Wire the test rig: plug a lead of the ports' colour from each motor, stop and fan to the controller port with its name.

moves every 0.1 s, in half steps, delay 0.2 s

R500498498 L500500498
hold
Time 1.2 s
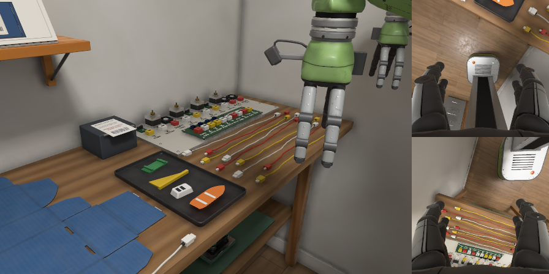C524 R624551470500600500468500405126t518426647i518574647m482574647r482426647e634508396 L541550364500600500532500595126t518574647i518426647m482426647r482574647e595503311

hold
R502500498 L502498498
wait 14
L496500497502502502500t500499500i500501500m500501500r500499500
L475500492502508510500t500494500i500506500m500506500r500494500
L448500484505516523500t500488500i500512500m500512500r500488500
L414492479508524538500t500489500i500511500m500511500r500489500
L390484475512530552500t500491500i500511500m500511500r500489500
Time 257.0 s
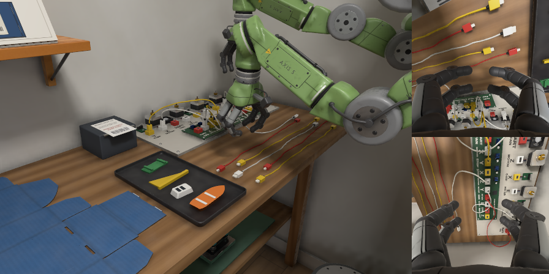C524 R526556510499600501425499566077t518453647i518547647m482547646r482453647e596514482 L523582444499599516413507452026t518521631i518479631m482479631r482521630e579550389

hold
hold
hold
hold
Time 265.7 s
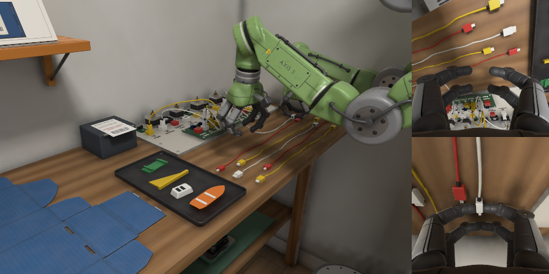C524 R585604534519595525421500561005t519489630i518510630m482506629r482494629e634555472 L523582444499599516413507452025t518521633i518480632m482480631r482520631e579550390

Lt500500503i500505504m500507503r500491503
Lt500501502i500502504m500504503r500492502
Lt500501502i500499504m500501504r500496503
Li500496504m500497504r500501504
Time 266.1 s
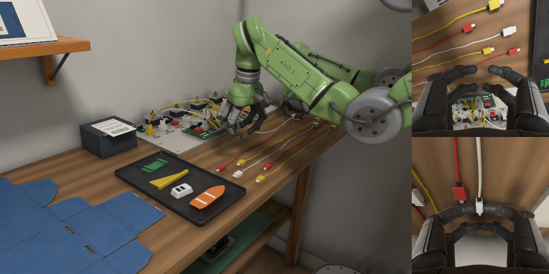C524 R585604534518595525421500561005t519489630i518510630m482506629r482494629e634555472 L523582444499599516413507452017t518520638i518487637m482489636r482511635e579550390

Lt500501502i500495505m500496505r500503505
Lt500501501i500495504m500495504r500504504
Lt500501501i500495504m500495504r500505504
Lt500505503i500495504m500495504r500505504
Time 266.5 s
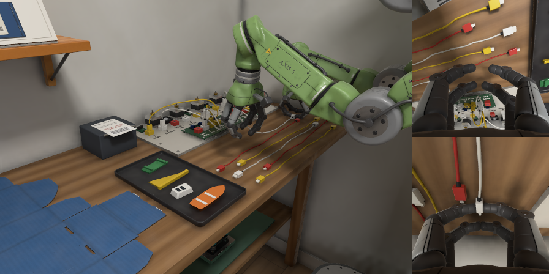C524 R585604534518595525421500561005t519489630i518510630m482506629r482494629e634555472 L523582444499599516413507452023t518521641i518482643m482485642r482511641e579550390

Lt500510506m500495504r500505504
R500498498 L502498500502498500500
R502490498 L505494507503490496500r500502502
R500474498t500506497i500491495m500492496r500508496 L508488513503480490500
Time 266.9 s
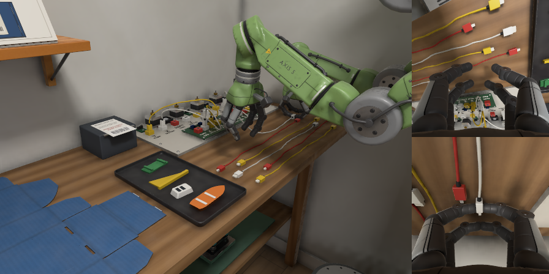C524 R585604534519595524421500561005t519489630i518510630m482506629r482494629e634555472 L523582444499599517413507451037t518530646i518477647m482479646r482517646e579550389

R497442495495500507500t500503499i500494497m500495498r500504498 L511478522506466485500
R491414491487500516500i500495498m500497499r500503499 L512472528507454479500
R484400483480500525500i500495497m500496498r500504498e499470506 L514470530510450477500e488476510
R474400474475500531500t500505497i500493496m500495497r500505497e497484510 L516470531510450477500e488488510
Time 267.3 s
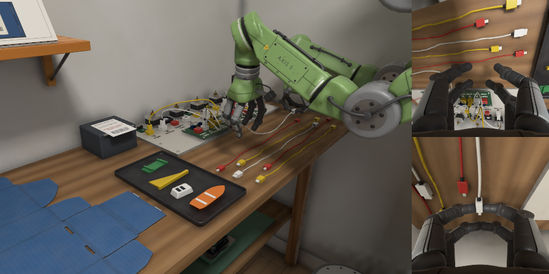C524 R584593533513597521421498561005t519488631i518510631m482506630r482494630e634550472 L525579449505598521428518433038t518532647i518477647m482478647r482518647e577546391

R457420461470502538500i500492495m500494496r500506496 L515470533510450477500e488496510
R443444451467502544500t500506497i500491495m500493496r500507496e499476508 L515470533510450477500e489498508
R434474439464502547500t500507496i500490494m500492495r500508495 L514472530510450477500e491502507
R431492433462500547500i500489494m500491495r500509495 L516474529508450477500e493506507
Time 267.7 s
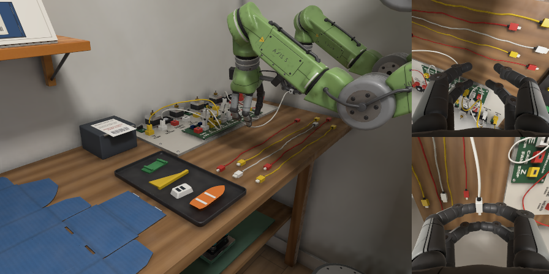C524 R577578526491600504422490562005t519488630i518510630m482506629r482494629e633546474 L527573455511595529456531416038t518532647i518477647m482478647r482518647e576544392

R426502428462500549500r500509494e521500481 L516470531510450477500e495506505
R424508428464500549500 L515470533510450477500e498498500
R424516428464502547500e514510486 L514470530510450477500e500502502
R422526427464502547500e510510489 L516474531510450475500e502508500
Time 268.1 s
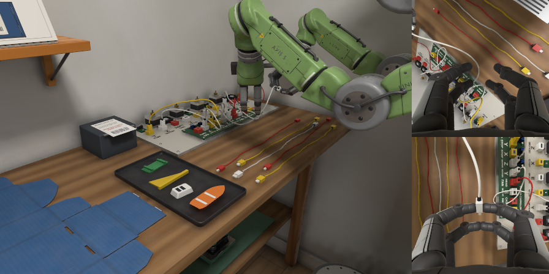C524 R559576510455587478428480567005t519489630i518510630m482506629r482494629e637547471 L531566463514590541499541409038t518532647i518477647m482478647r482518647e574544393

R422528427466502547500e512504486 L515470533510450477500e504504499
R426530430469502546500e512506486 L516474531510450477500e506506499
R440526440474502537500e509506491 L519476535510450477500e507510497
R456518457482502528500 L520484540510454477500
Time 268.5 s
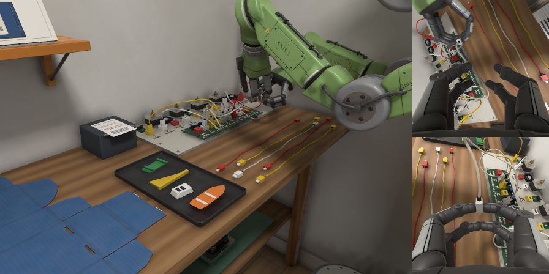C524 R544580497434565461434476572005t519489630i518510630m482506629r482494629e640549468 L533561470513586550534543416038t518532647i518477647m482478647r482518647e575545393

R477510476489502517500 L516500539506468485500
L513518532503482492500
Rt500506497i500491495m500492496r500508496 L511520524
Rt500503498i500494497m500495498r500504498 L508516515
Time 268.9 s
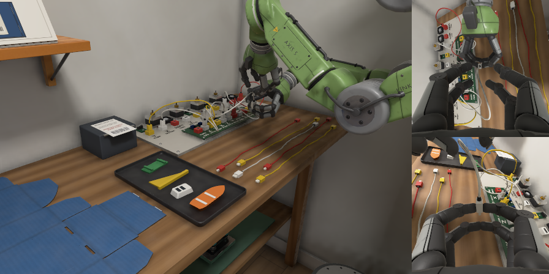C524 R535583489425548456439474575005t519489630i518510630m482506629r482494629e641550467 L537560479509582557562540433038t518532647i518477647m482478647r482518647e576548393

R500498498i500495497m500497498r500503498 L505508507502500500500
hold
hold
Re502550498
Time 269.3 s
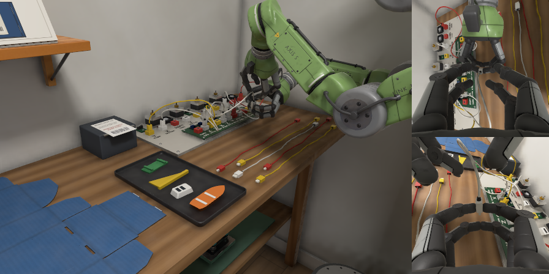C524 R535583489425548456439474575005t519488630i518510630m482506629r482494630e641551467 L538563481508581558563541434038t518532647i518477647m482478647r482518647e576549393

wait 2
L502506502500500498500
L503514509503498496500
L504522515505496495500
L505526519505496495500
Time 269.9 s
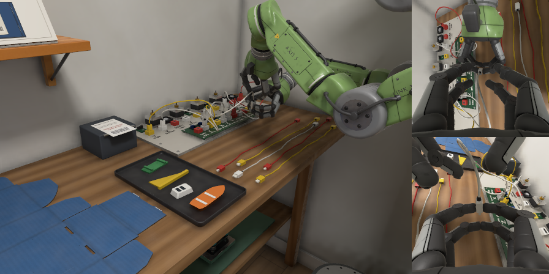C524 R535583489425548456439474575005t519488630i518510630m482506629r482494629e641551467 L538564482509581558564540434038t518532647i518477647m482478647r482518647e576550393

L505524519
L508522515
L506516511502500500500
L505510509
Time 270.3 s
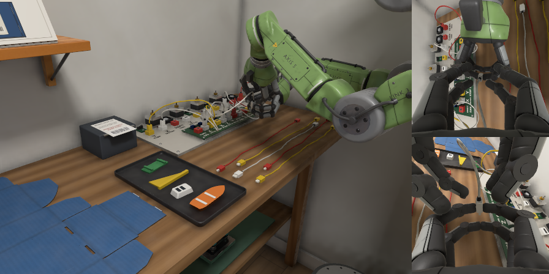C524 R535583489425548456439474575005t519488630i518510630m482506629r482494629e641551467 L539569486510579560566540436038t518532647i518477647m482478647r482518647e576552394

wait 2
Ri500494497m500495498r500505498
Rt500505498i500492496m500494497r500506497
Rt500506497i500491495m500493496r500507496 Lm500509500r500491500
Ri500490494m500492495r500508495 Lm500519493r500481492
Rt500507496i500488493m500491494r500509494 Lm500519493r500481492
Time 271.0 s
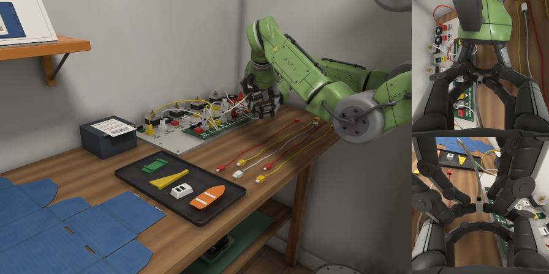C524 R535583489425548456439474575005t519489630i518510630m482506629r482494630e641551467 L539571487510579560566540436038t518531647i518477647m482479647r482517647e576553394

Rt500505497i500490495m500492496r500508496 Lm500517492r500485492
Rt500506497i500489494m500491495r500509495 Lm500518491r500482490
Rt500507496i500488493r500509494
hold
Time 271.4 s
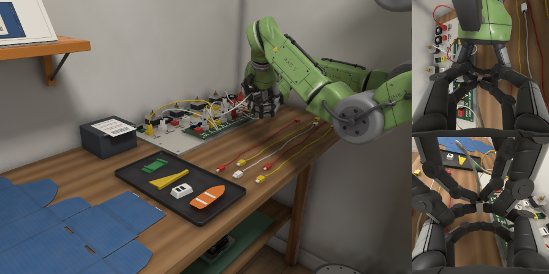C524 R535583489424548456439474575005t519489630i518510630m482506629r482494630e641551467 L539571487510579560566540436038t518531647i518477647m482489644r482506643e576553394

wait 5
Rt500506497i500490494m500492495r500508495
Rt500502499i500495498m500496498r500504498
Rt500499500i500500501m500501500r500499500
Ri500501500
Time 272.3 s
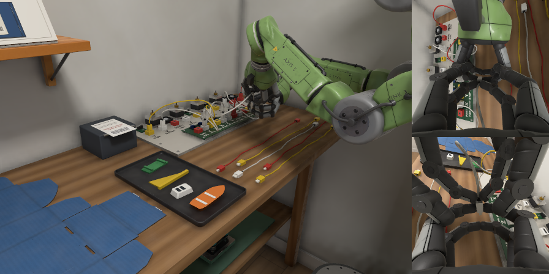C524 R535583489425548456439474575005t519489630i518510630m482506629r482494630e641551467 L539571487510579560566540436038t518531647i518477647m482489644r482506643e576553394

Rt500498500i500501500m500502500r500498500
Rt500498500i500502499m500502500r500498500
Rt500495500i500504499m500505500r500495500
Rt500489500i500510499m500512500r500488500
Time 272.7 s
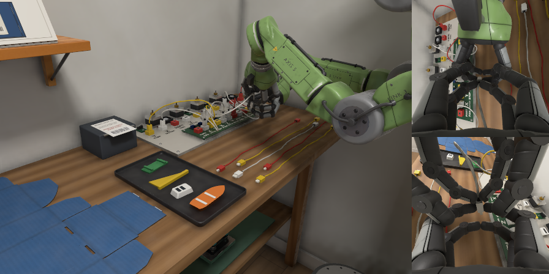C524 R535583489425548456439474575009t519487630i518513631m482508630r482492630e641551467 L539571487510579560566540436038t518531647i518477647m482489644r482506643e576553394

Rt500492500i500510499r500488500
Rt500497500i500505500m500508501r500492501
Rm500504501r500496501
hold
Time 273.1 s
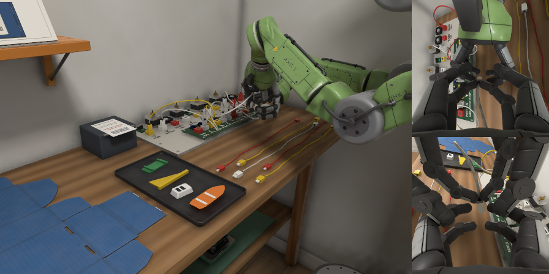C524 R535583489425548456439474575028t519478630i518522630m482518630r482481630e641551467 L539571487510579560566540436038t518531647i518477647m482489644r482506643e576553394

hold
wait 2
Re500510500 Le500498500
hold
Re502528498
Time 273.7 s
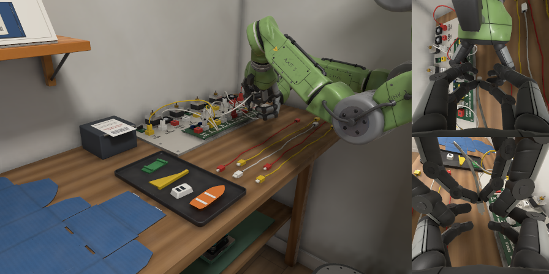C524 R535583489425548456439474575027t519479630i518522630m482521631r482479631e641551467 L539571487510579560566540436038t518531647i518477647m482489644r482506643e576553394

Re502534498
R508496501
R519488509
R536482516502496498500
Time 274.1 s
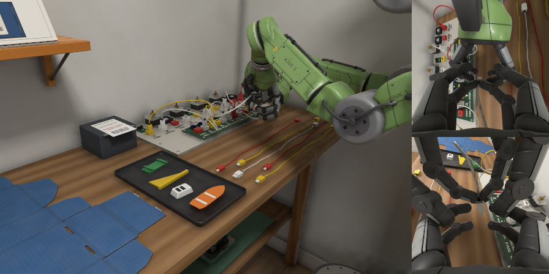C524 R535583489424548456439474575027t519479630i518522630m482521631r482479631e641555466 L539571487510579560566540436038t518531647i518477647m482489644r482506643e576552394

R556480517507488497500
R569488511511478492500 L497496504498500500500
R571502501517466484500 L486494512496498499500
R573516487521456481500 L472488524494498499500
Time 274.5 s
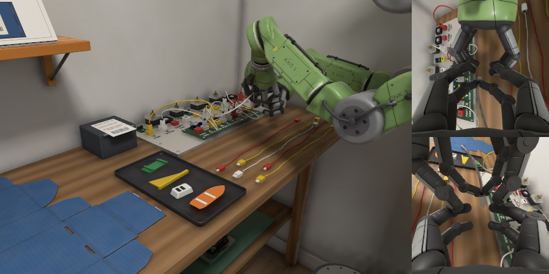C524 R544580492428551453435473571027t519478631i518522630m482521631r482479631e643553466 L539571487510579560566540436038t518531647i518477647m482489644r482506643e576552394

R583522474523452479500 L460482534490496498500
R587524471525452480500 L451478541488494500500
R578520480527450484500 L449476543488494500500
R565516496526450486500 L447480540488494500500
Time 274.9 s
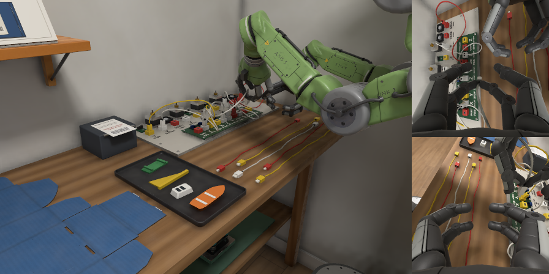C524 R561584489451567444414474544027t519479631i518522630m482521631r482479631e643549466 L533568493510582556568536435038t518531647i518477647m482489644r482506643e568548404

R553514512528450488500 L442484538488494498500
R545512525530452490500 L438492533486494498500
R539508534529452494500 L437498529484492500500
R534504540531452497500e491488509 L435502527484492500500e451468555
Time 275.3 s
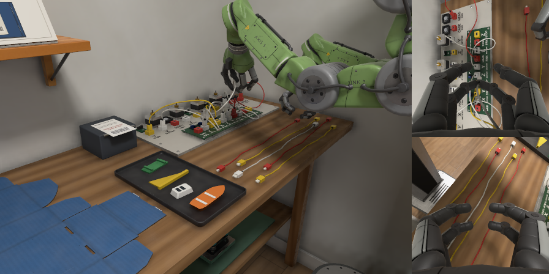C524 R575588489476581447403477507027t519479631i518522630m482521631r482479631e641545467 L521565502509587548570529435038t518531647i518477647m482489644r482506643e558540417

R528502545531452499500e493492505 L434504524484492500500e449468555
R524500542530452503500 L434506522484492500500
R527496534530454505500 L432508520484492500500
R527492524529454508500 L434512520484492500500
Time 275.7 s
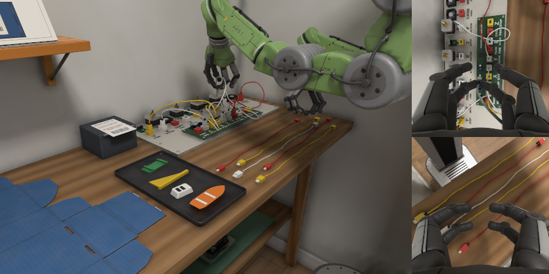C524 R582589499494592461407480470027t519479631i518522630m482521631r482479631e639543469 L507566507508592537574519436038t518531647i518477647m482489644r482506643e547532429

R521488519528454512500 L434514520484492500500
R511486520526454514500 L443524518486494500500
R503484521526454516500 L457540514490494500500
R495482521524454518500e507520491 L474556508493496503500e486494514
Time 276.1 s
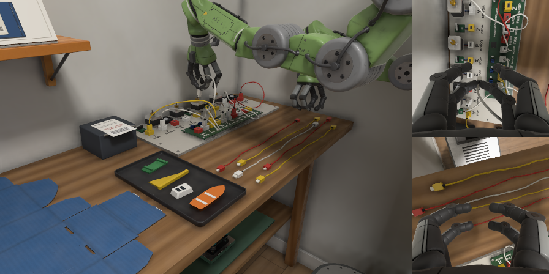C524 R586588505496598479424484437027t519479631i518522630m482521631r482479631e642547466 L493569512508596526578510438038t518531647i518477647m482489644r482506643e536521439

R489480521524454518500 L490558502
R489482521522458517500e505512497 L498548498500500502500
R489486517516466515500 L503534496
R490490513511478510500e500504500 L500516498
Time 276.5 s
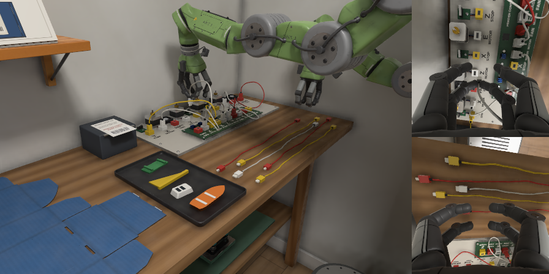C524 R585584510489599494451489413027t519479631i518522630m482521631r482479631e644551464 L488580514507597522579507439038t518531647i518477647m482489644r482506643e534521442

R495494505505490505500 L502506498
hold
hold
R500498498
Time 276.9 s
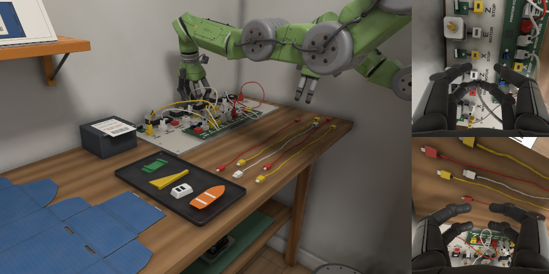C524 R583583513483599499464493407027t519479631i518522630m482521631r482479631e644552464 L488583513507597522579508439038t518531647i518477647m482489644r482506643e534523441

hold
hold
hold
L493504503502502498500
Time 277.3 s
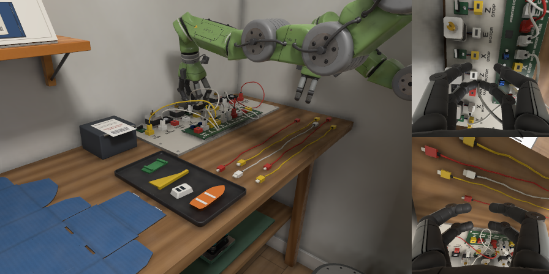C524 R583582513483599499464492407027t519479631i518522630m482521631r482479631e644552464 L488583513507597522579508439038t518531647i518477647m482489644r482506643e534523441

L485510508505502497500
L480514511505504497500
L482514509503504496500
Re498498502 L489508504502502498500e485494508
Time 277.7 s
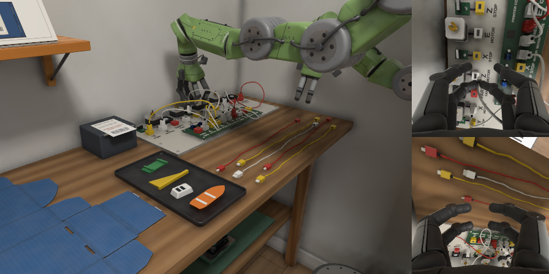C524 R583582513483599499464492407027t519479631i518522630m482521631r482479631e644552464 L486585515509597523578508438038t518531647i518477647m482489644r482506643e531520443

L498504500
hold
L502498498
L503500496
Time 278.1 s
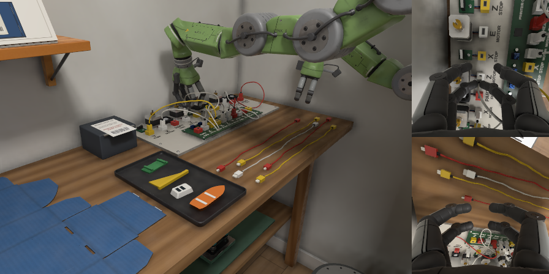C524 R583582513483599499464492407027t519479631i518522630m482521631r482479631e644551464 L484587516511596524577507437038t518531647i518477647m482489644r482506643e529520444

hold
hold
hold
hold
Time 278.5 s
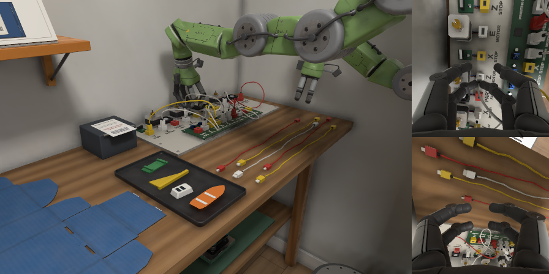C524 R583582513483599499464492407027t519479631i518522630m482521631r482479631e644551464 L484587516511596524577507437038t518531647i518477647m482489644r482506643e529520444

hold
hold
L503496496
hold
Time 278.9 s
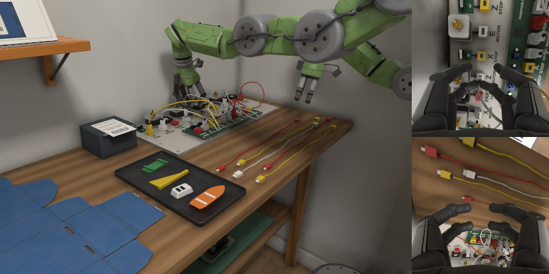C524 R583582513483599499464492407027t519479631i518522630m482521631r482479631e644551464 L484587516511596524577507437038t518531647i518477647m482489644r482506643e530520444

hold
hold
L504500499500504498500
L504502499501506496500
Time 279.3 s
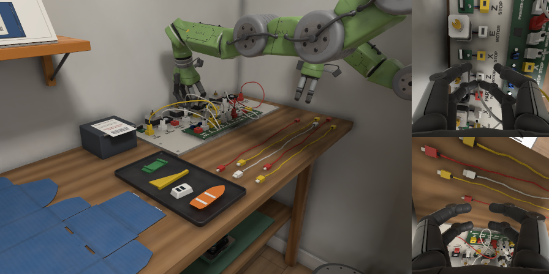C524 R583582513483599499464492407027t519479631i518522630m482521631r482479631e644551464 L484587516510596524577507437038t518531647i518477647m482489644r482506643e530520444

L503502496
L503504496
L501504496
L501504496
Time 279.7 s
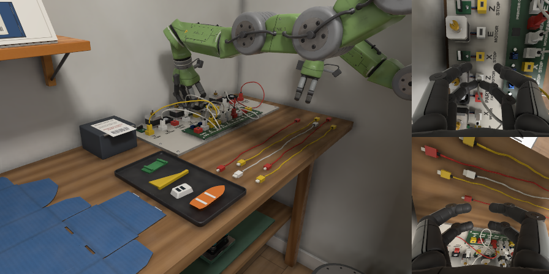C524 R583582513483599499464492407027t519479631i518522630m482521631r482479631e644551464 L484588516513596524576506435038t518531647i518477647m482489644r482506643e529519444

L501504496
L501504496
hold
hold
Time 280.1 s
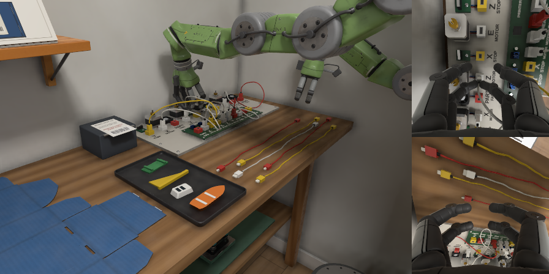C524 R583582513483599499464492407027t519479631i518522630m482521631r482479631e644551464 L484589516513596524576506435038t518531647i518477647m482489644r482506643e528519444

hold
L502512498500502500500
L504522499
L509528495
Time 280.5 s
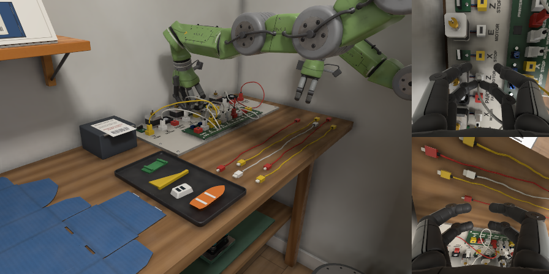C524 R583582513483599499464492407027t519479631i518522630m482521631r482479631e644551464 L484589516513596524576507435038t518531647i518477647m482489644r482506643e528519445

L511536496
L511540496
L509532495
L511532494
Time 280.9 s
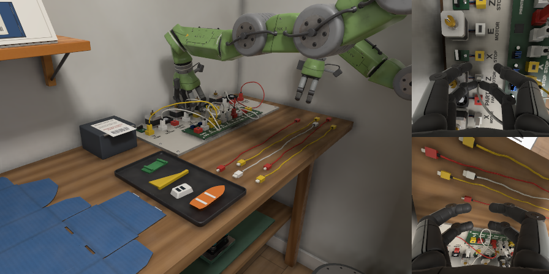C524 R583582512483599499464492407027t519479631i518522630m482521631r482479631e644551464 L484591516511596525575508435038t518531647i518477647m482488643r482505641e529520445

hold
hold
L507518495
L503506496
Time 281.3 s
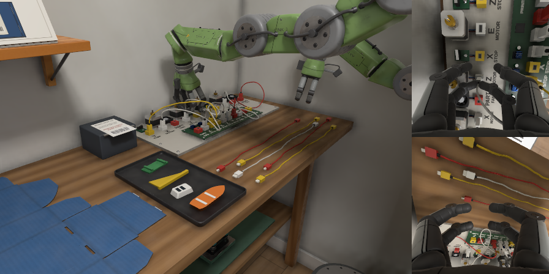C524 R583582512483599499464493407027t519479631i518522630m482521631r482479631e644551464 L484591516511596525575508435038t518531647i518477647m482488643r482505641e529521445

L503500496
L503498496
L505498497
L505498497
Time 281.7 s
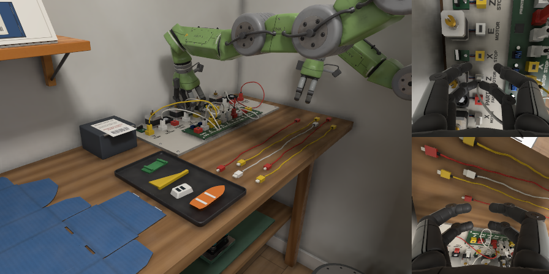C524 R583583513483599499464492407027t519479631i518522630m482521631r482479631e644551464 L484591516512596524575506434038t518531647i518477647m482488644r482505642e528520445

hold
hold
Lt500511497i500480497m500475498r500527500
L505496497t500515500i500476500m500453499r500557500
L505486497m500448498r500560500
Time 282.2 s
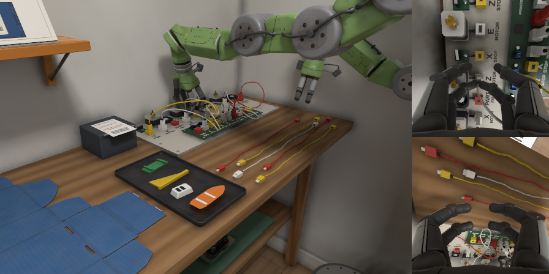C524 R583582513483599499464492407027t519479631i518522630m482521631r482479631e644551464 L484591516513596524575506434039t518532647i518477647m482488644r482505642e528520444

L503476494m500471501r500526501
L494452489497500506500m500472501r500498502
L492444474491502509500m500483501r500489503
L488428462486502512500e510486489
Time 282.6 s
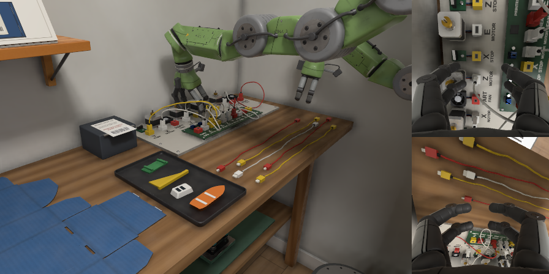C524 R583582512483599499464492407027t519479631i518522630m482521631r482479631e644551464 L485588515513596524575506435076t518546647i518454647m482457644r482558644e529520444

L485420451482500513500m500506502e507482491
L484412447481500515500m500511501
L484414449481500515500m500511501
L488424460484500512500
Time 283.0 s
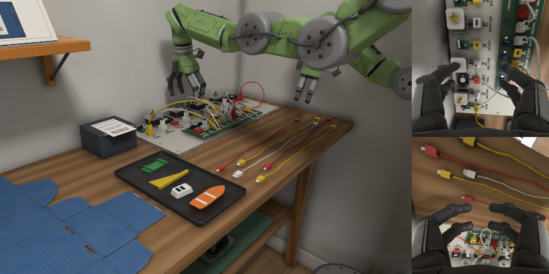C524 R583582513483599498464492407027t519479631i518522630m482521631r482479631e644551464 L482573507504599514575506434077t518546647i518454647m482445646r482547647e532517441

L494436471489500508500
L498462484
L501484494
hold
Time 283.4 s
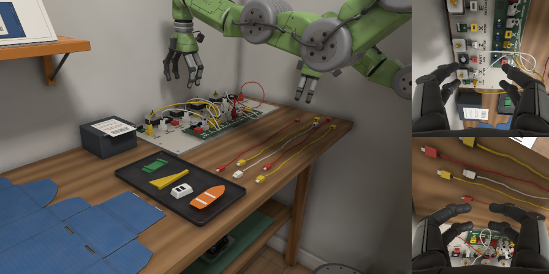C524 R583582513483599499464492407027t519479631i518522630m482521631r482479631e644551464 L479559499496600505574506433077t518546647i518454647m482453647r482547647e533511440

hold
hold
hold
R500500502502510500500t500501500i500498500m500499500r500501500 L515498480502500502500
R499500506504524501500 L532498460505500505500
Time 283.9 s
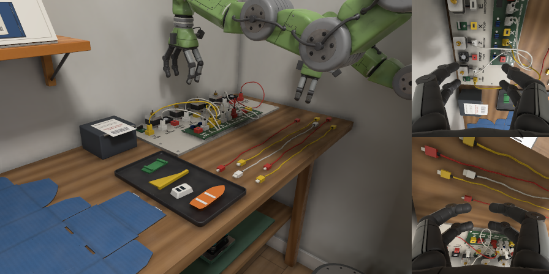C524 R583582513483599499464492407027t519479631i518522630m482521631r482479631e644551464 L479558499496600504574506433077t518546647i518454647m482453647r482547647e533510440

R499500508504538499500 L550496439507500507500
R497498510506548499500 L562494423509500509500
R496498512506554499500 L570494414508500511500e575560416
R496500514506554499500e498500502 L570496412508502511500e575558416
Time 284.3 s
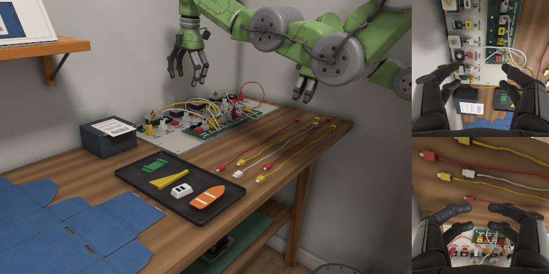C524 R582583514484599503450494414024t519479630i518520630m482520631r482480631e644551464 L484558492493599508574511433077t518546647i518454647m482453647r482547647e540517433

R496500514506556499500e498492502 L570502414506514511500
R496500512508556499500 L567508419505528509500
R501500508508556499500 L559516430501542508500
R503498507506556499500 L547522444497550508500
